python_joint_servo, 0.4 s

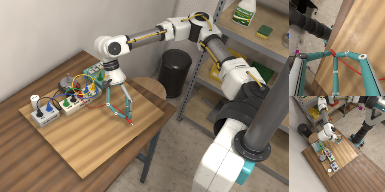R joints 95 42 -96 105 124 -91 74, 430 -113 900, -54 18 -82, 81 -16 -56, 12, tips 0 -24 200, 7 -1 196, -7 -1 196. Torso joints 317. Camera 64 488 1807, 30 -60 -74, -81 -57 13
arm.servo_j([1.664, 0.730, -1.680, 1.837, 2.160, -1.580, 1.296])
arm.gripper.move(0.012)
arm.move_thumb(0.000, -0.024, 0.200)
arm.move_index(0.007, -0.001, 0.196)
arm.move_middle(-0.007, -0.001, 0.196)
torso.move(0.317)

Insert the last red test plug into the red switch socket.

arm.servo_j([1.805, 0.894, -1.657, 2.074, 1.902, -1.503, 1.211])
arm.gripper.move(0.018)
arm.move_thumb(0.000, -0.024, 0.199)
arm.move_index(-0.010, -0.002, 0.189)
arm.move_middle(0.011, -0.003, 0.189)
